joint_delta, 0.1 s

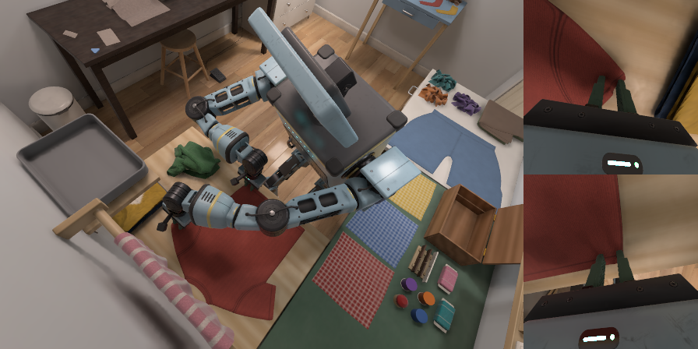R joints 94 24 -92 130 -116 95 -90, 299 -56 774, 0 0 -100, 27 -96 0, 22. L joints 108 -11 -94 42 -107 76 -107, 624 -59 776, 19 5 -98, 29 -96 1, 21. Torso joints 372. Base. Camera 608 267 1709, -36 -32 -87, -82 55 14

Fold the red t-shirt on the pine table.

R498494497494499501499497 L497505498504499497501497 B500500500
